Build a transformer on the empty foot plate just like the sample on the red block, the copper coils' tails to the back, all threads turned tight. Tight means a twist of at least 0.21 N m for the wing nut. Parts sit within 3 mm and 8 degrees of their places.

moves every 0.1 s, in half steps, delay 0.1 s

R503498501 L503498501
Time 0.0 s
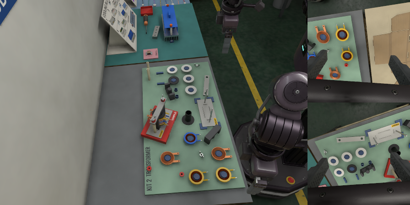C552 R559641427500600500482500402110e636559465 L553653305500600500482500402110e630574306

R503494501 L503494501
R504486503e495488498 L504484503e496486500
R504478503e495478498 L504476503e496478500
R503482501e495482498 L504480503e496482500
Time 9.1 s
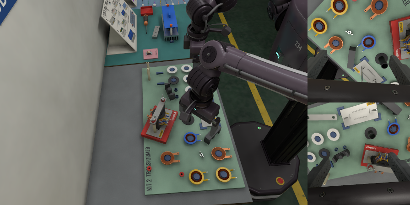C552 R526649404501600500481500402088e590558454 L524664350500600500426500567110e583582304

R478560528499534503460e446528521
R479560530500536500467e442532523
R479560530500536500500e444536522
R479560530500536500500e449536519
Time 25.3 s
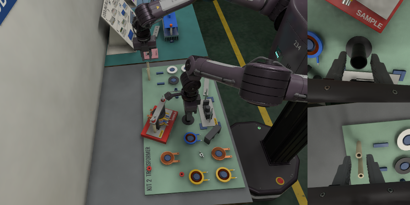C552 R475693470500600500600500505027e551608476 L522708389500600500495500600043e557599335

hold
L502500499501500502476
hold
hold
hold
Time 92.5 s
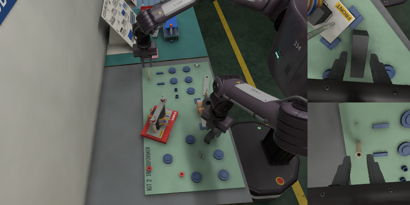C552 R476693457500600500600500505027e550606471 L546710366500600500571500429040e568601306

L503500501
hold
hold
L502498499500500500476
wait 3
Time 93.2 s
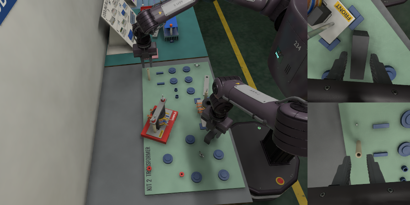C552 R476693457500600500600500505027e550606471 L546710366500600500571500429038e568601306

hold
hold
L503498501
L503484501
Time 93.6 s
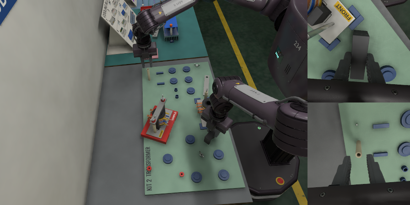C552 R476693457500600500600500505027e550606471 L546710366500600500571500429026e568601306

L501466502
L501440502500492500500
L502418504500484500500e524460495
L502408510498476501500e523456502
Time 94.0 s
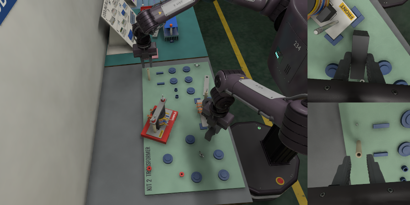C552 R476693457500600500600500505027e550606471 L546698366500600500575500434026e572595305

L503408521498468501500e518462509
L502412532500466500500e510466517
L500414542500466500500e504466527
L499422554500466500500e499464540
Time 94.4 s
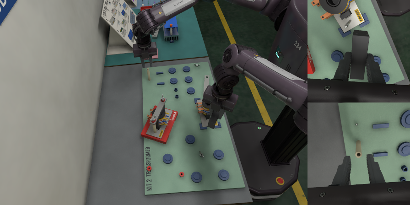C552 R476693457500600500600500505027e550606471 L546679373500600500589500455026e575587308

L501432564500466500500e500456557
L502450574500468500500e494462567
L500474580500468500500e478484570
L499512573501468502500e464508564
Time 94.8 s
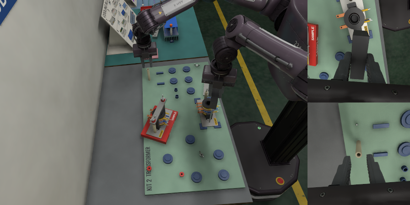C552 R476693457500600500600500505027e550606471 L546668389500600499598500479026e573580322

L500546557503470501500e459526553
L502568537503470501500e460538537
L501574517500472500500
L503560505500482500500
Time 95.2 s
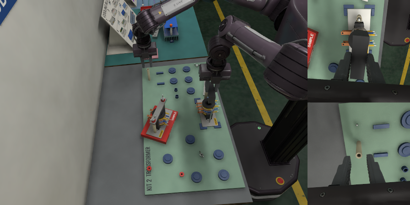C552 R476693457500600500600500505027e550606471 L545682398500600499600500502026e565586331

L504540498
L503518496501498502500
hold
L504498498
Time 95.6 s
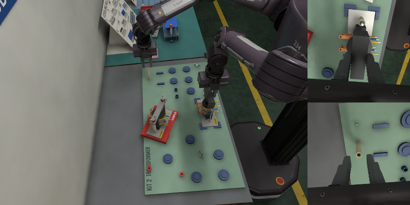C552 R476693457500600500600500505027e550606471 L545687398500600500600500505026e563590331

hold
hold
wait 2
L503496496
hold
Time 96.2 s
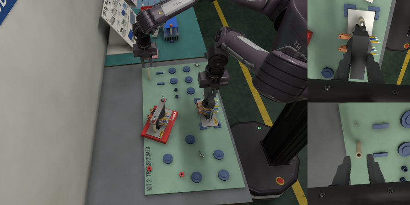C552 R476693457500600500600500505027e550606471 L545687398500600500600500505026e563590331

hold
L502498499
hold
R504506500 L502504499
R504518500 L504512498
R504530500e489536492 L504520498
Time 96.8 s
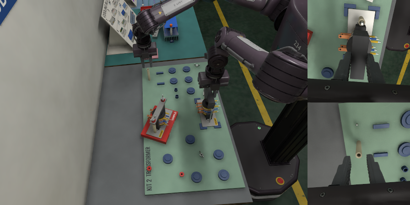C552 R476694457500600500600500505027e550607471 L545688398500600500600500505026e562590331

R503538501e489544494 L504526498
R504536500 L502526499
R504524500 L502526499
R504512500 L504524498
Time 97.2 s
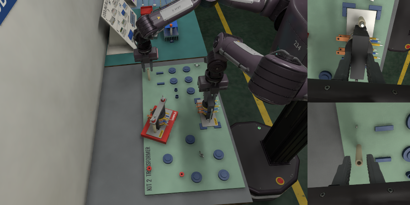C552 R476702457500600500600500505027e549613472 L545695398500600500600500505026e560594332

L503518496
L504510498
R505498497
hold
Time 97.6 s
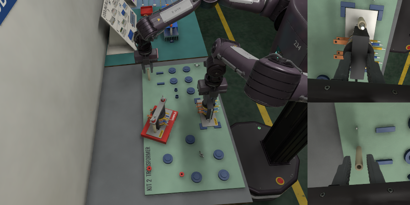C552 R476703457500600500600500505027e549614472 L546698398500600500600500505026e559595332

hold
hold
R504498500500500500479 L502500499500500500512
hold
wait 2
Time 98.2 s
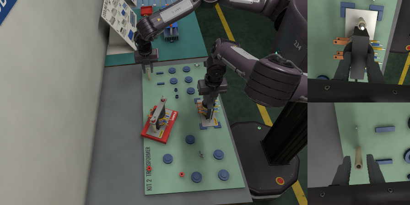C552 R476703457500600500600500505027e549614472 L546698398500600500600500505035e559595332

hold
R504498498
hold
hold
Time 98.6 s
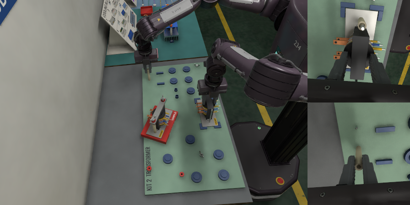C552 R476703457500600500600500505012e549614472 L546698398500600500600500505038e559595332

R504490500 L502490499
R504474500 L502476499500498500500
R505454497 L499460487500496500495
R507436497 L490450469500492500500
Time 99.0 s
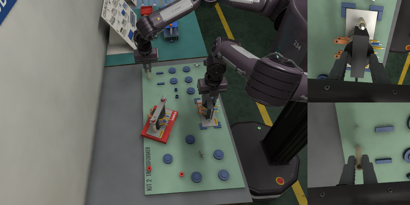C552 R476700458500600499600500505012e549611472 L545695398500600500600500506038e561593331

R517432485 L477456447500486500500
R536438463502500499500 L464474424500484500500
R554448446 L459492413500484500500e525498440
R564458434 L459506409500484500500e523504445
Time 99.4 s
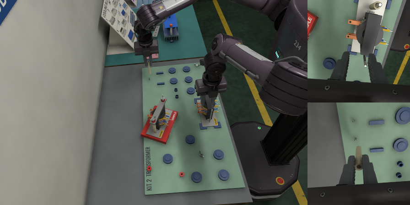C552 R481686452500600500600500505012e553602475 L539687385500600500599500516033e567591318

R569466430e519462511 L458514411500484500500
R572472428e519460502 L459522413500484500500
R572476428e514470498 L459526413500484500500
R572478427e513470490 L459528413498482501500
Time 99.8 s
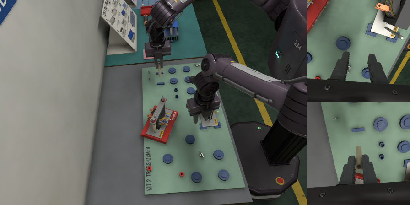C552 R496679437500600500600500505012e557593478 L530691365500600501596499528033e571594307

R572480427e510472484 L458530416498484501500
R572482427e507480481 L458532416500484500500e503540468
R572482427e508476474 L461534417500484500500e502546471
R572484427e508476470 L461538417498484501500e501538478
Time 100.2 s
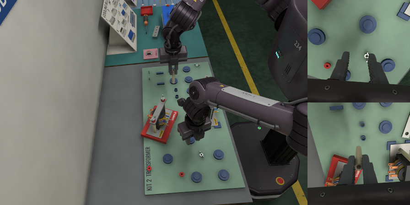C552 R511675420500600500600500505012e560587475 L520699346501600501591499541033e573601300

R573486426e501486469 L463538422499484503500e498542481
R572486428e497494466 L466538428499484503500e496540486
R572486428e499492461 L472536440498486501500
R572488428e508480452 L482528462498490501500
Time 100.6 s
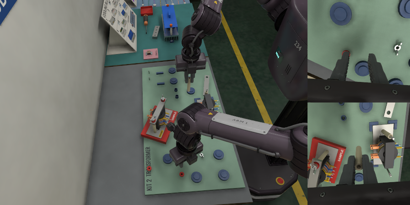C552 R527672404500600501600500505012e561584468 L512707328500600500586500551033e573609297

R571488429e509480449 L491516482e494522501
R568490433e504490452 L499504494
R556492445
R538494464
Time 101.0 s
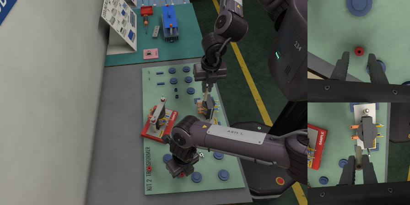C552 R542670388500600501600500505012e563580458 L510711324500600500584500554033e573611296

R522496481
R512498492
R507498497
hold
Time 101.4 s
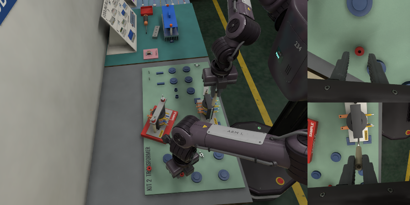C552 R546669384500600500600500505012e563580456 L510711324500600500584500554033e573611296

hold
L501498502
hold
hold
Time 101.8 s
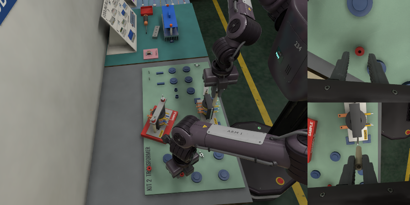C552 R546669384500600500600500505012e563580455 L510711324500600500584500554033e572611296

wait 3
R502498504 L504498505
hold
R502498504
hold
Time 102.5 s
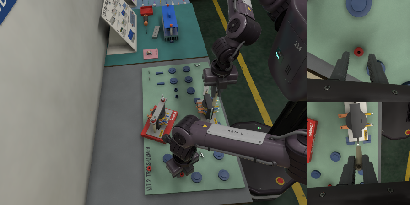C552 R546669384500600500600500505012e563580456 L510711325500600500584500554033e572611296

L501498502
R502502504
R502512504
R502524504
R501526502
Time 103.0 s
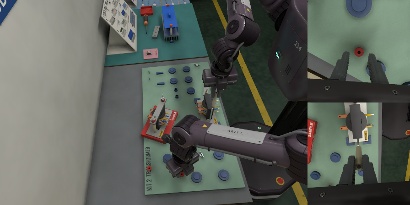C552 R546672384500600500600500505012e561582456 L510711325500600500584500554033e572611296

R501524502
R504518503
R504516503
R502526504
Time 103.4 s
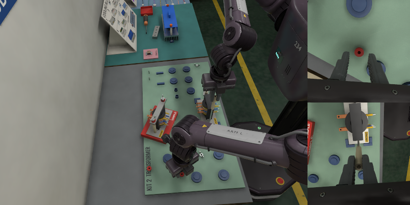C552 R546676384500600500600500505012e560584455 L510711325500600500584500554033e572611296

R502542504
R503554501
R503562501e484528485
R501564502
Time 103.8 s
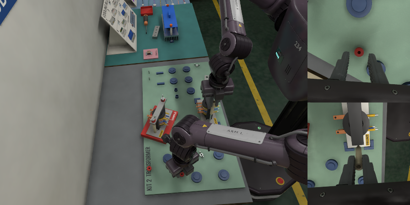C552 R546688384501600500600499505012e556590453 L510711325500600500584500554033e572611296

R504562503
R504550503
R501536502
R503524501
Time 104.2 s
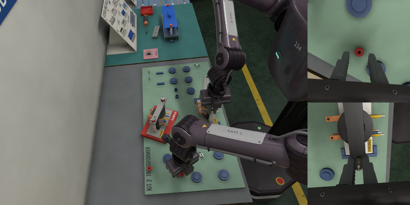C552 R546700384500600500600500505012e553596451 L510711325500600500584500554033e572611296

R503516501
hold
hold
R502500504500500500513
hold
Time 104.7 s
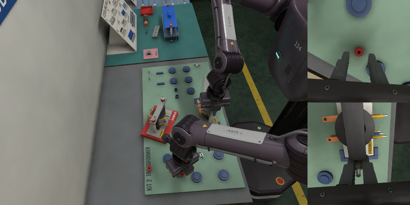C552 R546702384500600500600500505012e553597450 L510711325500600500584500554033e572611296

hold
hold
hold
hold
R503496501
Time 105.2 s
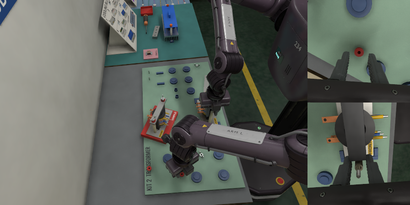C552 R546702384500600500600500505025e553597450 L510711325500600500584500554033e572611296

R503482501
R501462502500500500513
R502434504500502500500e517462512
R502416510e523452520
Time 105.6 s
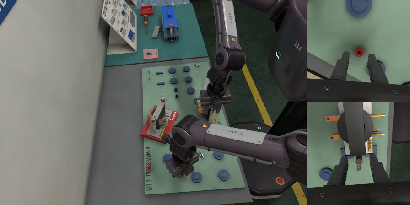C552 R546694384500600500600500505038e555592452 L510711325500600500584500554033e572611296

R505418529500506500500e521458539
R507434552500508500500e518468558
R508468578500508500500e515484575
R509498595500510500500e511500585
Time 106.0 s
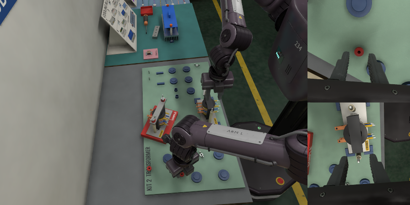C552 R547680395500600500600500500038e559585465 L510711325500600500584500554033e572611296

R512522600500510500500e510512586
R513538598500510500500e509520580
R510550592502510499500e508528574
R510554588502510499500e510532568
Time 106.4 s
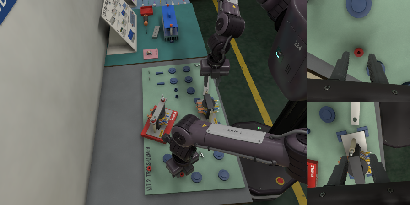C552 R548688416500600500600500492038e562589484 L510711325500600500584500554033e572611296

R511560585500510500500e513534565
R510564582500508500500
R509566575500508500500
R508566565500510500500e509550547 L503498501
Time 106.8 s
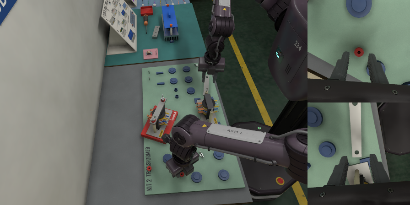C552 R550702434500600500599500485038e565597498 L510711325500600500584500554033e572611296

R505554544e503552534
R504538522501504502500e497540517
R502518508
hold
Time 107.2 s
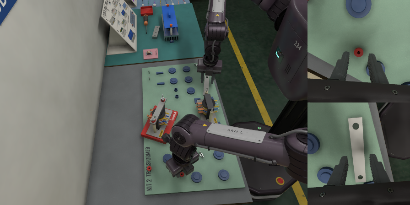C552 R551711441500600500598500481038e565605503 L510711325500600500584500554033e572611296

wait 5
R502500499
hold
hold
R500498500
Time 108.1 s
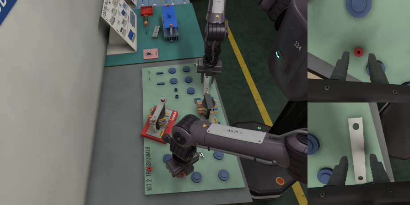C552 R551711440500600500598500481038e565605503 L510711325500600500584500554033e572611296

hold
R503508501
R503522501
R500528500e488530499
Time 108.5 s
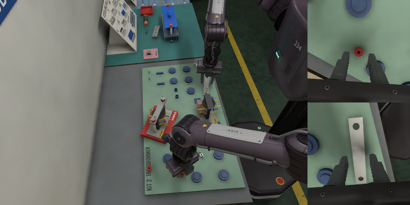C552 R550714440500600500598500481038e564607503 L510711325500600500584500554033e572611296

R501524502e492534502
R503516501e495522498
R503506501e497510499
hold
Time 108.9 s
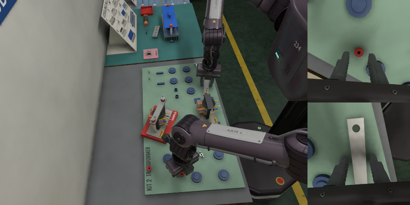C552 R550718440500600500598500481038e563611503 L510711325500600500584500554033e573611296

hold
hold
R503500501500500500476
hold
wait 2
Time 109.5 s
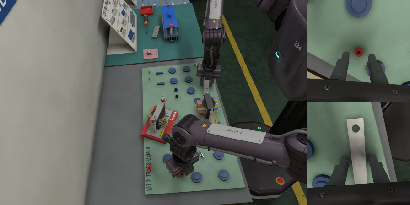C552 R550718440500600500598500481024e563612503 L510711325500600500584500554033e572611296

hold
hold
R500490500
R500476500
R503454501
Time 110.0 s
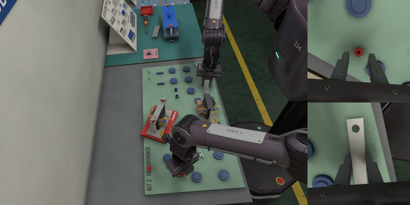C552 R550716440500600500598500481024e564611504 L510711325500600500584500554033e572611296

R503430501
R502414499
R502408495500496500500e522456505
R499412478502492499500e508450483
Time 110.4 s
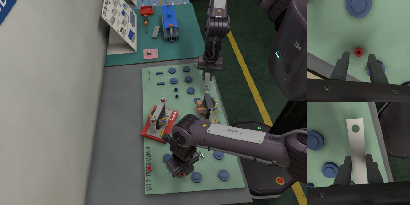C552 R550701440500600500598500481024e569603506 L510711325500600500584500554033e572611296

R496422453502488499500e493442457
R491440429499486498500e482440433
R489462415500486500500e470456421
R490480409500488500500e460478415
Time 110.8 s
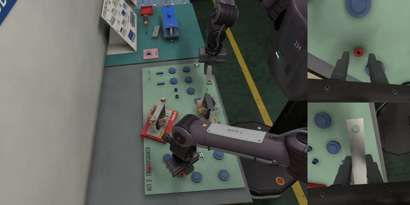C552 R549686428500600500600500491024e566591493 L510711325500600500584500554033e572611296

R491492405498488501500e461490412
R490500409498486501500e465496412
R491506416500486500500e470502417
R494506430498490501500e478506431
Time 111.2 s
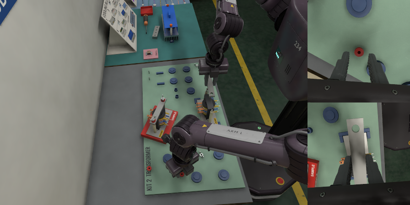C552 R546685408500600501600500501024e558589474 L510711325500600500584500554033e572611296

R497506455498494501500
R499502478
R500500491
R501498497
